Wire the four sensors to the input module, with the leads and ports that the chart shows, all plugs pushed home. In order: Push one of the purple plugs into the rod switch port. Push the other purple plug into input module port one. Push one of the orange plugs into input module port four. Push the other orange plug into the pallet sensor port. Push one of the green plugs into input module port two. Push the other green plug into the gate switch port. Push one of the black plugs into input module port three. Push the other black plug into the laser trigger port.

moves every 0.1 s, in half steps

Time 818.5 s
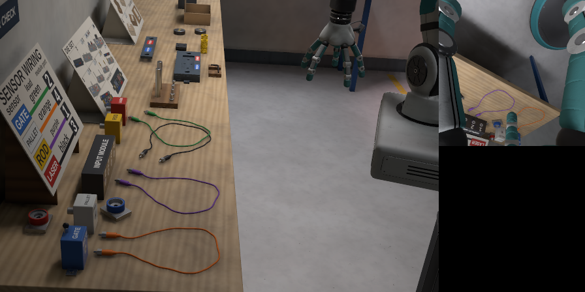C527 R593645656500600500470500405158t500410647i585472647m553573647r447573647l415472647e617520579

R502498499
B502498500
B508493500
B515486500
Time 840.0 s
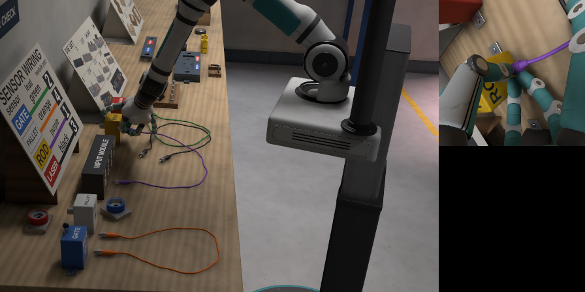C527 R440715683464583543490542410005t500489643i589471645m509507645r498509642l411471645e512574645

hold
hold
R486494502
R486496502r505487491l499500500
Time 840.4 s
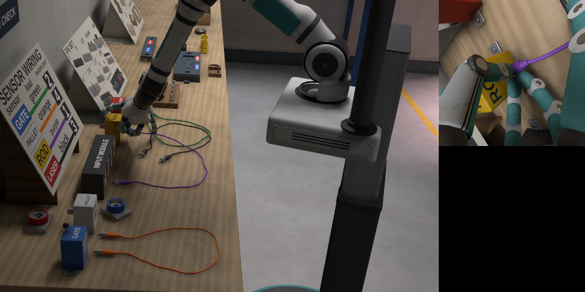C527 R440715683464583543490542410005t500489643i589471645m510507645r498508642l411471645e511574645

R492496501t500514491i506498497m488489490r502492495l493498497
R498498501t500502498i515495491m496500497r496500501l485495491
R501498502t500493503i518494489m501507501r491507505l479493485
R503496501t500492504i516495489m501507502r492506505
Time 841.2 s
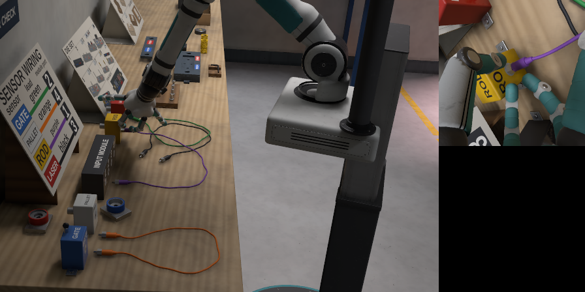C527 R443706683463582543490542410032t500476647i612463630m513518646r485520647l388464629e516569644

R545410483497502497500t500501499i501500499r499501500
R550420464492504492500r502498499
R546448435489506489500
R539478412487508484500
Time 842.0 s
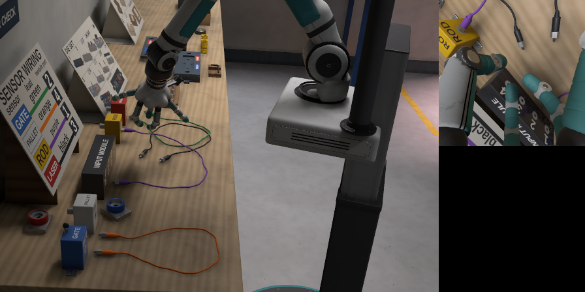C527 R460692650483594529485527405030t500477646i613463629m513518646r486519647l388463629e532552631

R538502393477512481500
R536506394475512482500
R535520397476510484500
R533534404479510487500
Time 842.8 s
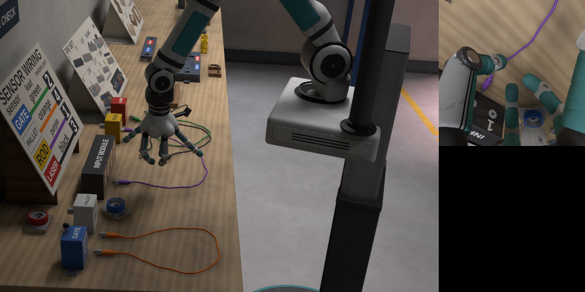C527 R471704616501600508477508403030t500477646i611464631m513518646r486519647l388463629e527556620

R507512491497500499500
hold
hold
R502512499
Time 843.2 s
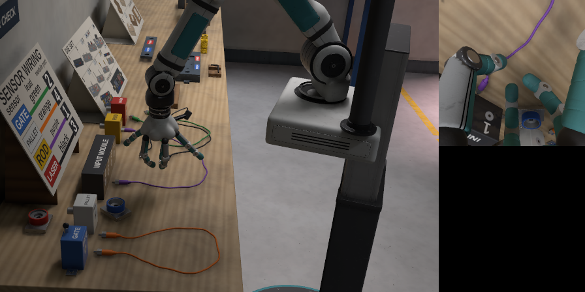C527 R472705615501600507477507403030t500477646i611464631m513518646r486519647l388463629e526557619

R503528497
R502550495
R502562495
R503562497
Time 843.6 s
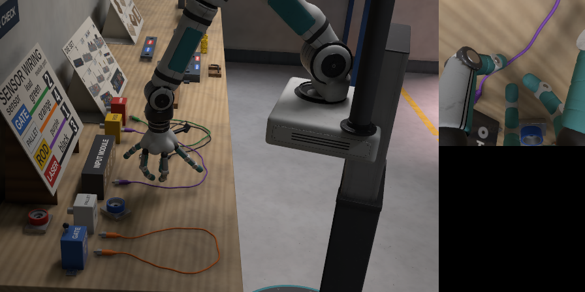C527 R472717614502600507477507403030t500477646i611464631m513518646r486519647l388463629e520563618

R502550499498500501500
R503534501
R503520501t500501500m499499500r501499500
R503510501t500504500m497496500r503496500
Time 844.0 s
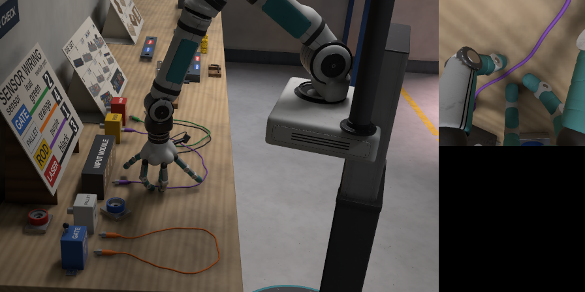C527 R471723613501600506477506403028t500477646i611464631m513518646r487518646l388463629e515569617

R503506501t500504500
Rt500504500m497497500r503497500
Rt500504500m498497500r502497500
Rt500504501m498497501r502497501
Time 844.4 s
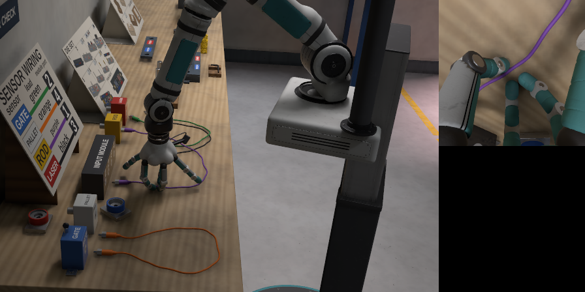C527 R471724613501600506477506403017t500482646i611464631m510513646r490513646l388463629e514569617

Rt500504500m498497501r502497501
R512504502t500505500m498497501r502497501
R519506503t500506499m497497500r502496500
R531504502t500505500m498496501r503497501
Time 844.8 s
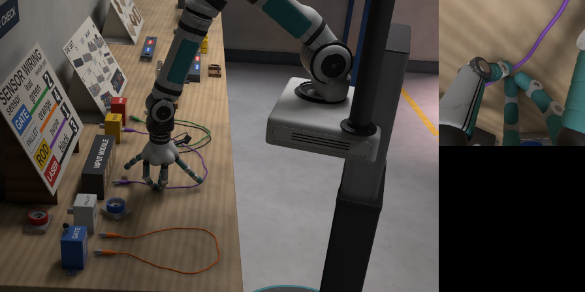C527 R473724613501600506477506403006t500489646i611464631m506509646r492508646l388463629e515569617

R541504500t500505500m498497501r503498501
R545504499t500504500m498497501r504498501
R548504500t500505500m497496503r506497503
R549506499t500505500m496496502
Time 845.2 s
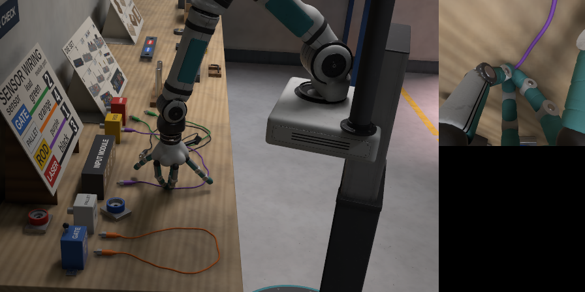C527 R480723613500600506476506403000t500491648i611464631m504504649r491502649l388463629e517566616

R552508500t500507499m497496500r507497500
R555512501t500509499
R555512501t500515491i500500499m493489493r516494493l502501502
R554510499t500525481i497501502m487480486r522485486l504502504
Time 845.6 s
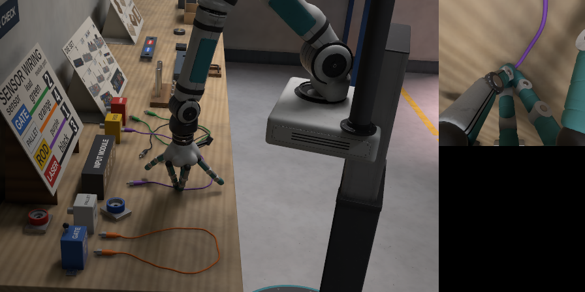C527 R489723612500600506477506403000t500495649i610464632m500505649r490498649l388463630e520564615

R551512498t500532472i495502505m483473478r527478478l506502505
R539510501t500531475i495502504l506502505
R529508503t500530476i496501503m488473480r525483481l506502505
Rt500527478i496501503l506502505
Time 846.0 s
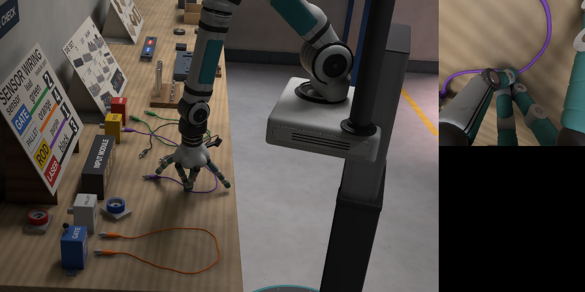C527 R494723611500600506477506403000t500498646i603467637m492505647r490492647l395466636e521563614

Ri494502504l506502504
R510506502t500526479i496501503l506502504
Ri497501502l506502504
Ri498501501m491474482r524485482l505502503
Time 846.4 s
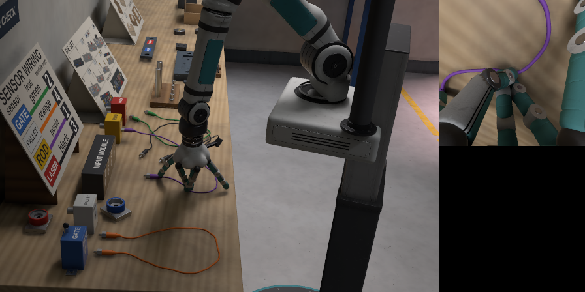C527 R494723611501600506477506403000t500499646i599468641m491505647r490492646l402468640e521563614

R510504502t500516487i502499498m496482489r519492489l499500500
R510500502t500495497i508497494m509499498r506508498l491497494
R508492503t500481501i511496492m518514500r495524502l491497493
R505478502t500480502i511497491m519514502r495525501l488496490
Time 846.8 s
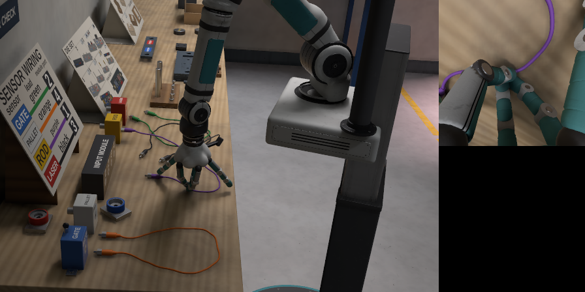C527 R495723612501600506477507403005t500490643i606465635m500510645r488500645l394466635e521562614

R503456501t500478504i508498493m517511501r497524501
R503436501t500491502m510506501r498514501l492497493
R503424501t500498501r499507501l496499496
R503420501t500501500l498499498
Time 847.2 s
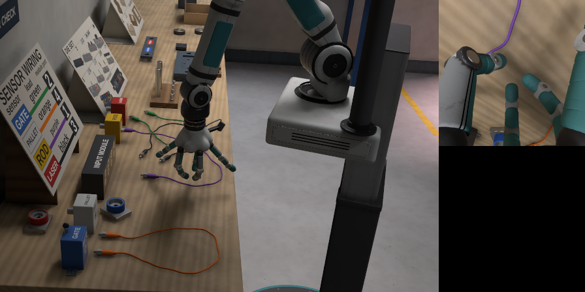C527 R496709612501600506477506403030t500476647i610465632m513519647r487519646l388464630e531554616

R501428502i504499496
R503440501
R503458501
R501474502
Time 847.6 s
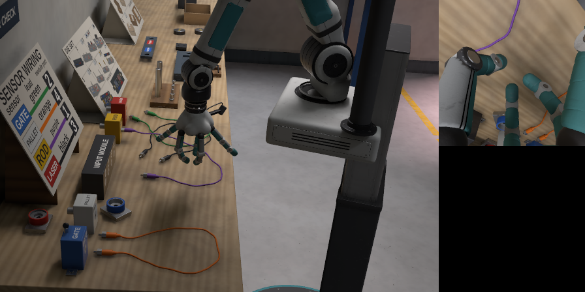C527 R496698612501600506477506403030t500477646i610465632m513519647r487519646l387463629e543546619

hold
R501496502
hold
hold
R492494508
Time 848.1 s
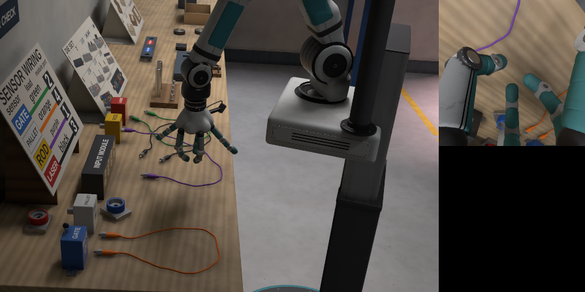C527 R495697612502600506477507403030t500477646i610465632m513519647r487519646l387463629e544546619

R476488516502500499500
R452488531506500498500
R433492541510500498500
R419502549514500496500
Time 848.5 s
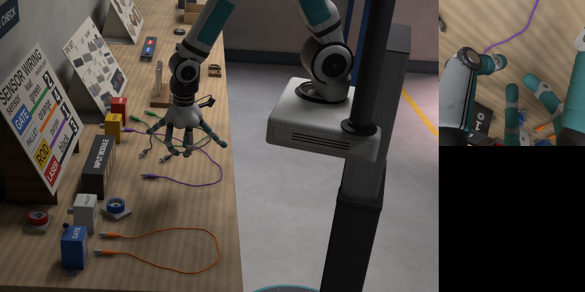C527 R486695617503599510477510403030t500477646i610465632m513519647r487519646l387463629e540548621

R416512553516500498500
R430530545514500498500
R452542531511500500500
R475540517
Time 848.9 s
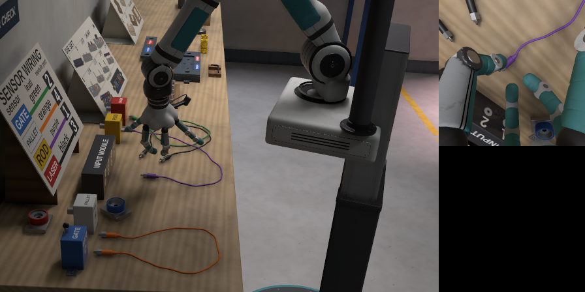C527 R471701627505598519477520405030t500477646i610465632m513519647r487519646l387463629e527556621

R489526509503500501500
R498512505
hold
hold
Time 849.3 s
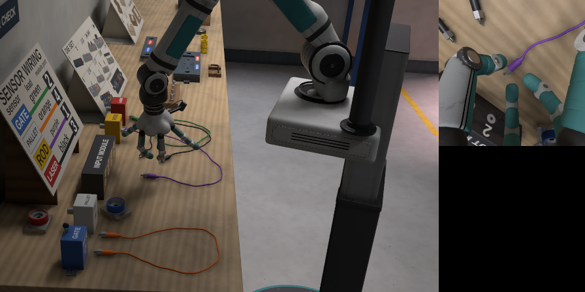C527 R469705628505598521477521405030t500477646i610465632m513519647r487519646l387463629e523559621

hold
R499506498
R494518496500496500500
R490534491500492500500
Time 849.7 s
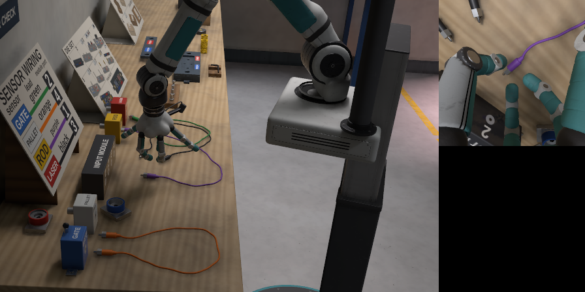C527 R468707627505598521478521405030t500477646i610465632m513519647r487519646l387463629e522561621

R487544490498488501500
R488550492498488501500
R493550494501492502500
R497544497501496502500
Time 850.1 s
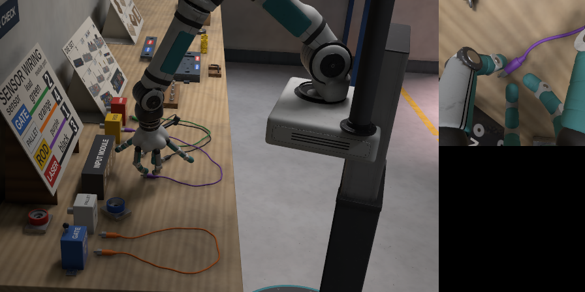C527 R465717625503598521485521403030t500477646i610465632m513519647r487519646l387463629e515568619

R502534499
R503522501
R501512502t500502500i503499497m499498500r501499500
R503506501t500505500m497495500r503496500
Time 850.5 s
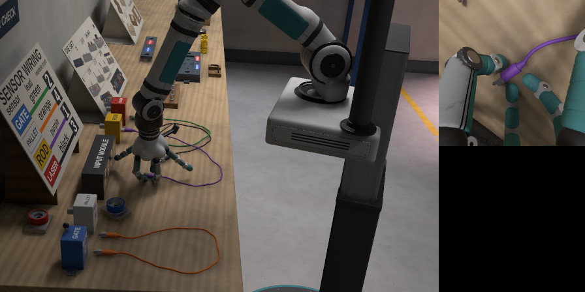C527 R465723625503598521486521403029t500477646i610465632m513518646r487519646l387463629e512572619

R503504501
R503504503t500505500m497497500r502497500
R503504503t500505500m497497500r502497500
R503504503t500505500m497497501r502497501
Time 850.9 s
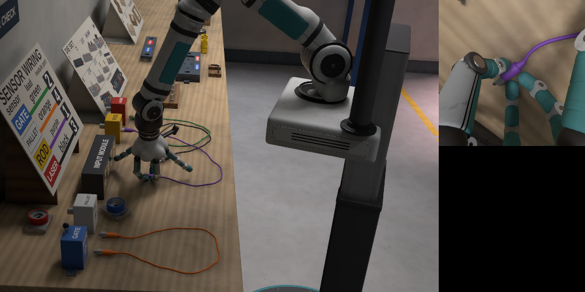C527 R465723625503598520486521403016t500483647i610465632m509512646r490514646l387463629e512572619

Rt500503500
Rt500505497m498499499r501498499
Rt500507496i501499499m498498498r501498498l502501502
Rt500509496i500499500m497497497r503497498
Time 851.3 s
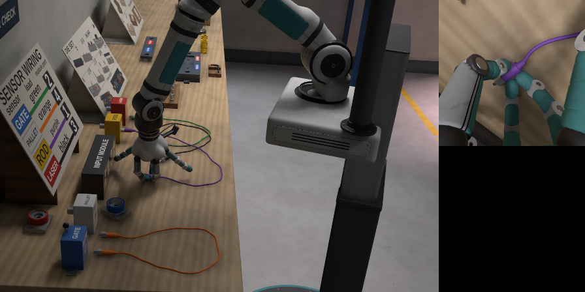C527 R465723625503598520486521403013t500485647i610465632m508510646r491512646l387463629e512572619

Rt500508497l503501502
R505500502t500507497r502496499l502501502
R503486501m497496498l502501502
R502468499i499501500l503501503
